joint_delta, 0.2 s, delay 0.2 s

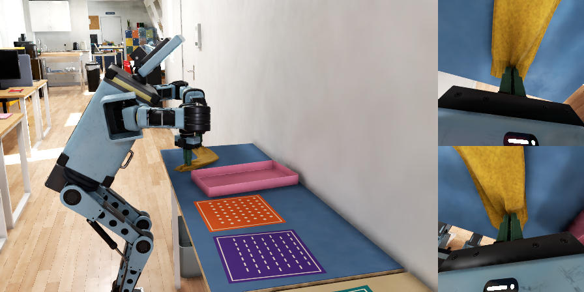R joints 129 46 -103 142 87 -83 55, 326 -171 28, -1 -2 -100, 66 -75 1, 4. L joints 125 35 -97 120 89 -83 4, 421 116 28, 0 -1 -100, -99 -14 0, 4. Torso joints 329. Base. Camera 104 -1976 589, 19 95 -26, 98 -20 -1

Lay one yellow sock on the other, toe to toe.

R492497495506486503510501 L494505496511491504508501
